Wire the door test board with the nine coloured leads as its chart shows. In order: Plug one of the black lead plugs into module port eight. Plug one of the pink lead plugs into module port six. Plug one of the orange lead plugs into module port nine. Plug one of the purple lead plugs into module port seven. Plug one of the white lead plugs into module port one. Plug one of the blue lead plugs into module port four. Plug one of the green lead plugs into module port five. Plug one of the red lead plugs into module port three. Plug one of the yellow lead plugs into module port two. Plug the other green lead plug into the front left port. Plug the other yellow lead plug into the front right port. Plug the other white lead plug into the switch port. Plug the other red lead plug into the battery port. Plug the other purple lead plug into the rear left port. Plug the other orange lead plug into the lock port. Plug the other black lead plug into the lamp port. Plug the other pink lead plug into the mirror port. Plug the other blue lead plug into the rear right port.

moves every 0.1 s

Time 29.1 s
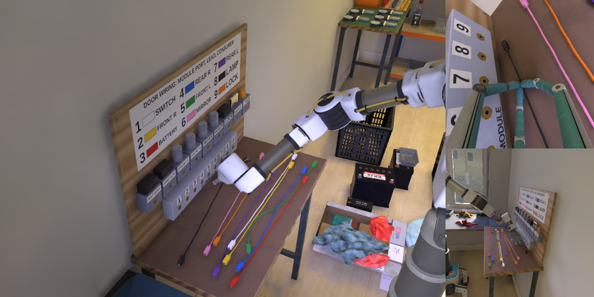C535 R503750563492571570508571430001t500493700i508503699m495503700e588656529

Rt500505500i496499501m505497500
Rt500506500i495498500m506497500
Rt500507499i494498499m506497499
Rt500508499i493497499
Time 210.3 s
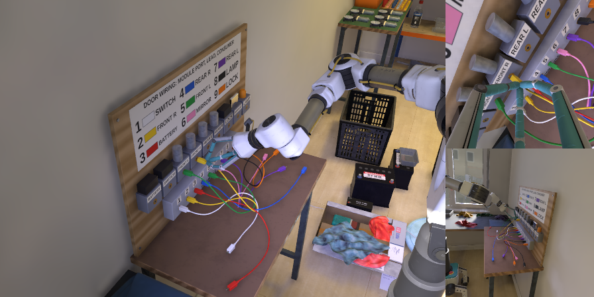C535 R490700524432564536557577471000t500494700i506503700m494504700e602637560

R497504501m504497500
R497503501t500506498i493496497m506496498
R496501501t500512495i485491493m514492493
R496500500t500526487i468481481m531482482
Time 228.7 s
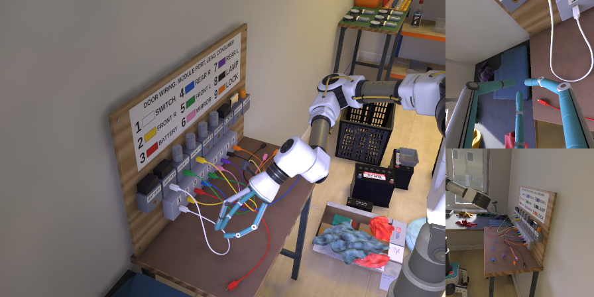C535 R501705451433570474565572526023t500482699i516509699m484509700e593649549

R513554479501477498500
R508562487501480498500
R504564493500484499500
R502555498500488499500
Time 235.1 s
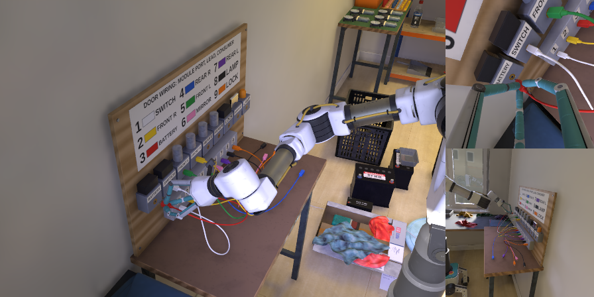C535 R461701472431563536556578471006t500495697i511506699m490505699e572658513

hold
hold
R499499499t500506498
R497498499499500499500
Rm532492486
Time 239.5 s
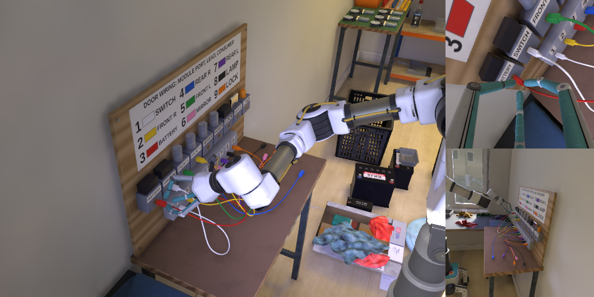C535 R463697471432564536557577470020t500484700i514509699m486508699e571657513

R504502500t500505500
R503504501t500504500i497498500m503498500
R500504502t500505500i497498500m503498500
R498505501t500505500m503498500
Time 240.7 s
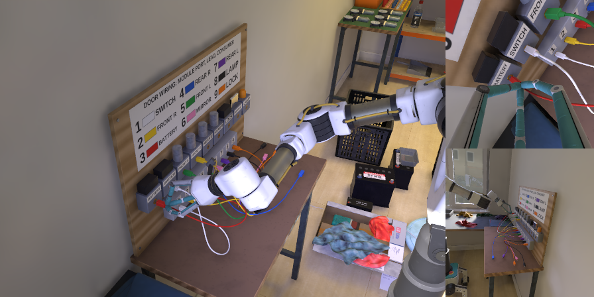C535 R461701472432564535557577470000t500499700i506505701m494505701e572658513

R493497503
R492495504i493493498m507493497
R491494505t500505498i491491495m511490494
R491494506t500517492i475482486m527481485
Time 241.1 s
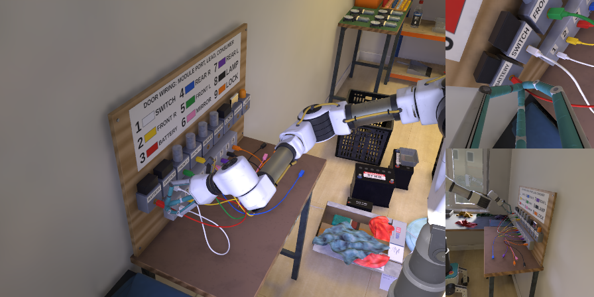C535 R460700472432565535557576470001t500502699i506507702m494508702e572657513

R490495508t500530483i458472472m543470471
R491496508t500537478i449467463m551464462
R491497506t500531483i455469469m544466469
R491498504t500525487i461472475m537468475
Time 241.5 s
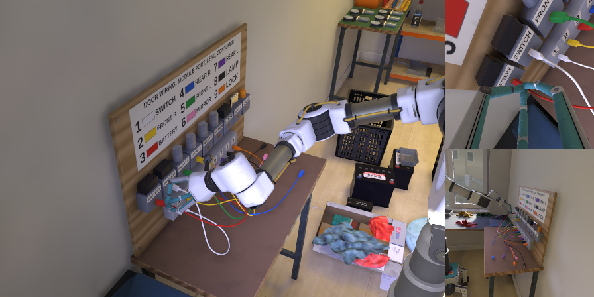C535 R460699474433565535558576470005t500506697i506508701m499511700e571656513

Rt500519490i466476480m531471480
Rt500515494i472480485m524475485
Rt500509497i478484490m518478490
Rt500504499i485488493m511482494
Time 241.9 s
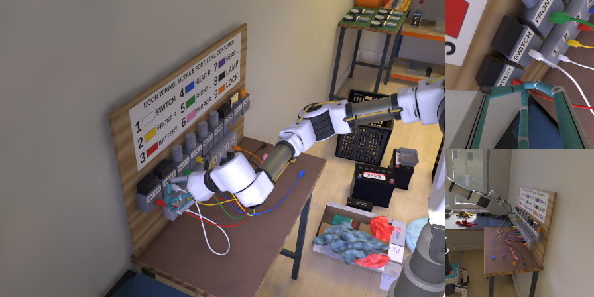C535 R459699474433565535558576470006t500505697i507508701m499513700e571656513

Rt500503499i487489494m509482494
Rm509482495
Rt500504499
Rm509482495
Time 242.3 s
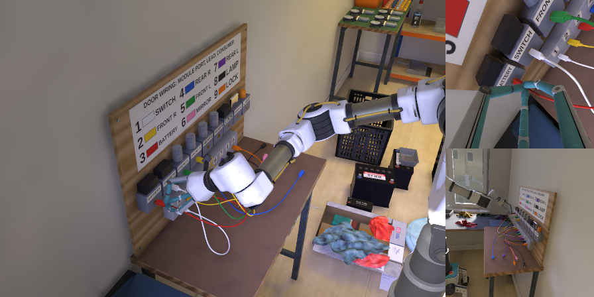C535 R459699474433565535558576470006t500504698i508508701m499513700e571656513

hold
hold
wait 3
R491496503
R490495503
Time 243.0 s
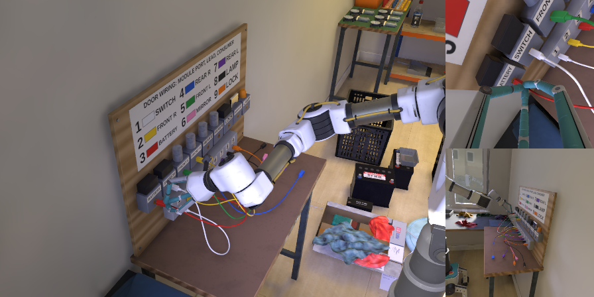C535 R459699473433565535558576470007t500504698i508508701m500513700e571656513

R489494503
R489495503
R489496504
R489498505i484487494
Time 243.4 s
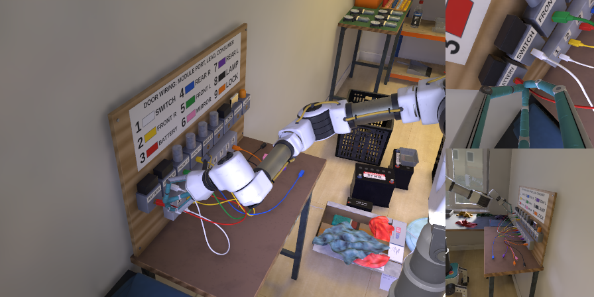C535 R459698473433566535558575470009t500505698i510509701m501514700e570655512

hold
hold
hold
hold
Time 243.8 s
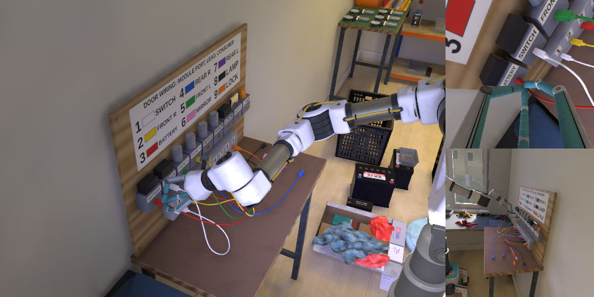C535 R458698473433565535558576470008t500505698i509509701m499514701e570655512

hold
hold
hold
hold
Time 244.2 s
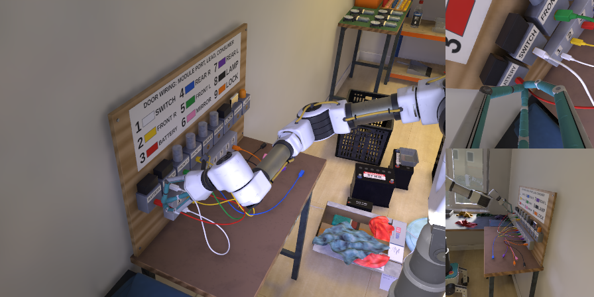C535 R458698473433565535558576470008t500505698i508509701m499514701e570655512

hold
hold
hold
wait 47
R497499504t500502499i487488495m509484495
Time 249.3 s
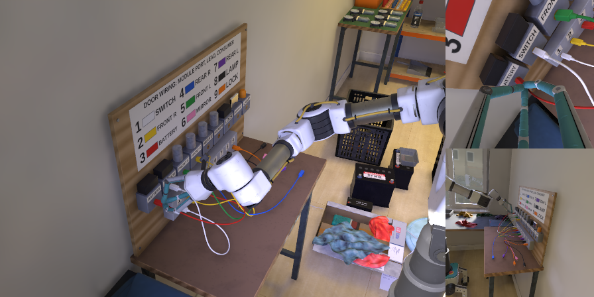C535 R458698473433565535558576470008t500505698i508509701m499514701e570655512

R502497502t500493500i494492496m501488496
R509489499501501501500t500482501i503498498m491494498
R518479497500502500500t500480502i507502499m487497499
R536472499500506499500t500486501m487501501
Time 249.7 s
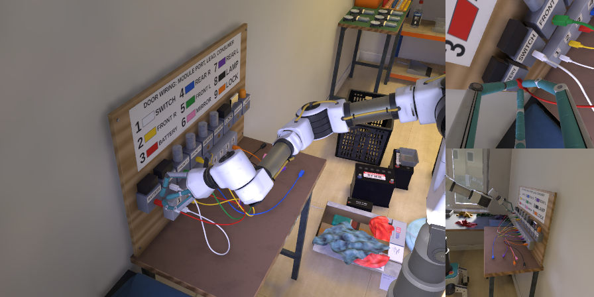C535 R460695473433565536557576469016t500485700i512508700m488508699e571655513

R552470504500511499500t500494500i505503500
R562477515500517499500m498500500
R564485526500521499500
R560494535499524499500
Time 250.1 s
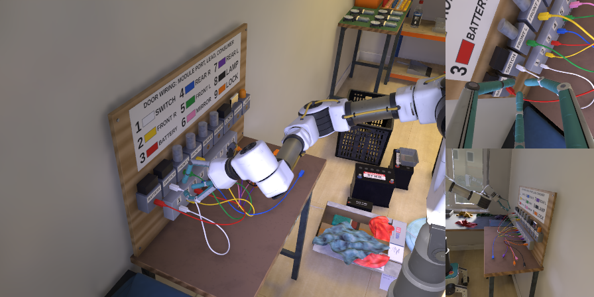C535 R476689477439566544553575461023t500482699i515509699m484509700e573657517

R554501542499526499500e513511515
R547506544499526499500e505482526
R543509546500527499500e497451535
R541509548500527499500e494431539
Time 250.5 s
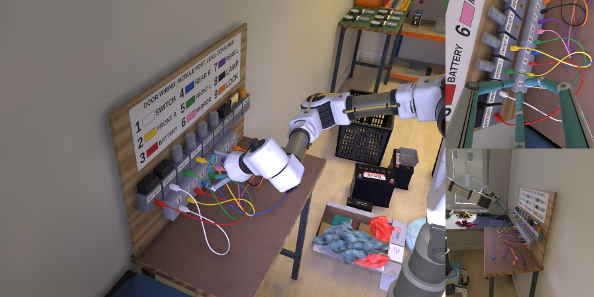C535 R494690493455567559540574446023t500482699i515509699m484509700e576654525

R542510551500528498500e497431536
R543510552499528498500e502441531
R543511552498528498500e506452527
R542511551498527499500e510464525
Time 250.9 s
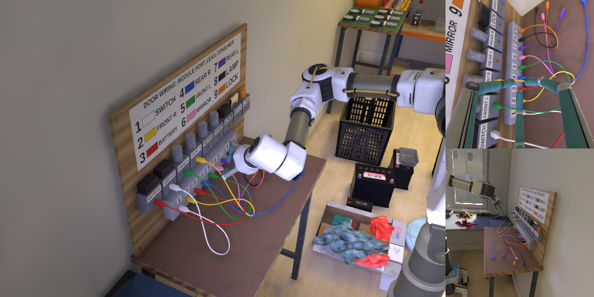C535 R509694510474568569523574436023t500482699i515509699m484509700e576635535

R541511551498527499500e513470525
R541510550499527499500e515470525
R541510551499527499500e514465522
R541510551499527499500e514460520
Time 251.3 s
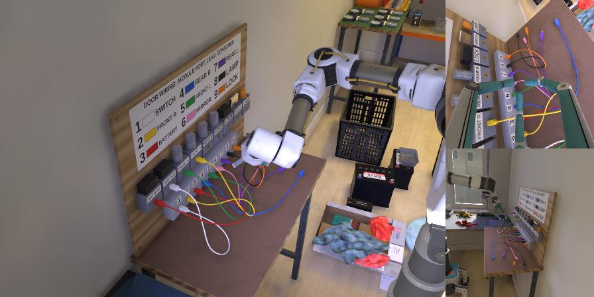C535 R522698526495569572505573431023t500482699i515509699m484509700e580625543

R542510551499527500500
R542510552499528500500e517458518
R542510552498528500500e519468518
R541509553499527500500e523477522
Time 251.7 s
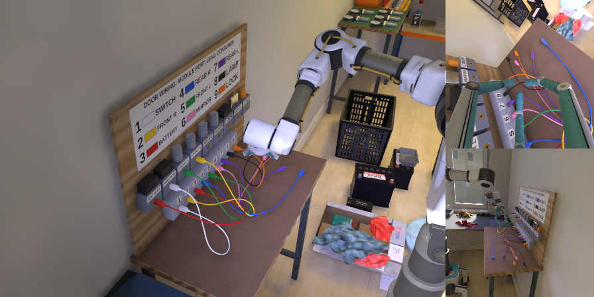C535 R537702542515570570484572432023t500482699i515509699m484509700e585613549

R541510552498527500500e529496528
R542510553499527501500e533503529
R542511553499527501500
R541513553499527501500
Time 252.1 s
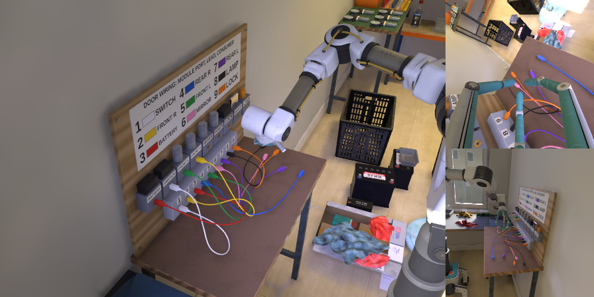C535 R549705557532571563467571437023t500482699i515509699m484509700e594612557

R540517551499526500500
R534531544499525500500
R527546535499522500500e510527507
R517559522500518500500
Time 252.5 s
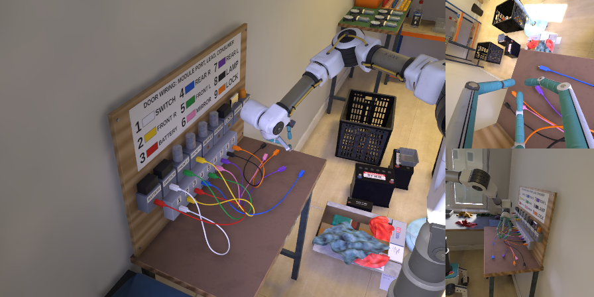C535 R562716572549572549450570449023t500482699i515509699m484509700e602617563

R508564511500514500500
R503556503500509501500
R501544500500506501500
R501527499
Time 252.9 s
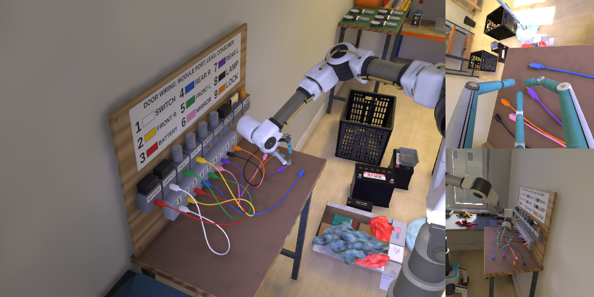C535 R563733573554572544445570454023t500482699i515509699m484509700e599628560

R501514499500502501500
hold
hold
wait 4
R500497499
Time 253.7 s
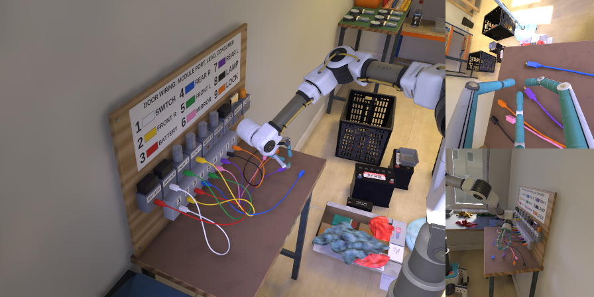C535 R563736573554572543444569455023t500482699i515509699m484509700e598631559

hold
hold
hold
R497506502501502500500
R494514505501504500500
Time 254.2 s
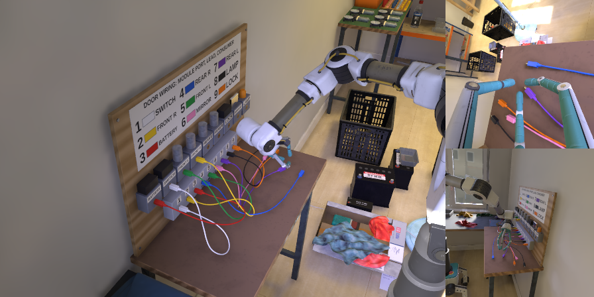C535 R563736574554572543443569455023t500482699i515509699m484509700e598631559

R491522507501506500500
R490526507500506500500
R491526506500505500500
R494523504
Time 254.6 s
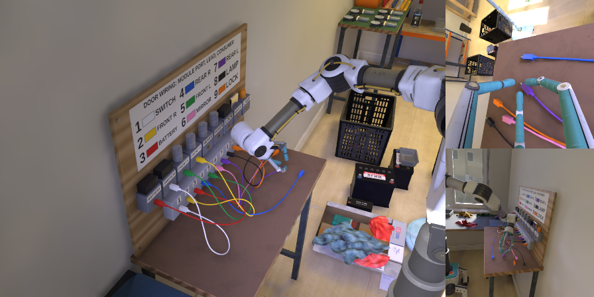C535 R560743576557572539441570459023t500482699i515509699m484509700e594637554

R496519502
R499514501t500502500i498498500m503499500
R500509500501500500500t500504500i496497500m505498500
Rt500504500
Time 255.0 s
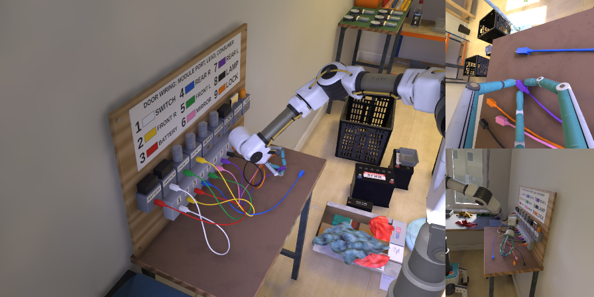C535 R559749577558572539441570460018t500484699i514508699m487508700e592641551

R500502499t500504500i496498500m504497500
R500501499t500504500i500501500m500501500
R501501499t500504500m500501500
Rt500501500
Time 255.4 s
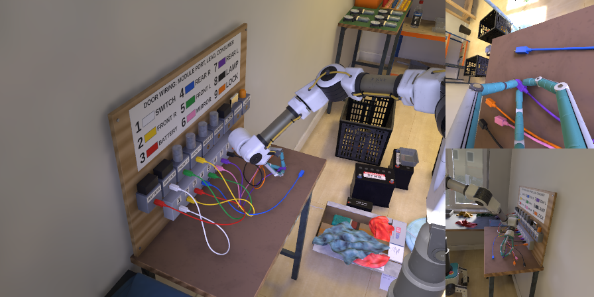C535 R559749577558571539441570461013t500489700i513505699m488505699e591642551

Rt500506498i489496497m511495497
Rt500514494i480490492m520490492
Rt500520492i473486488m527486488
Rt500519492
Rm526487488
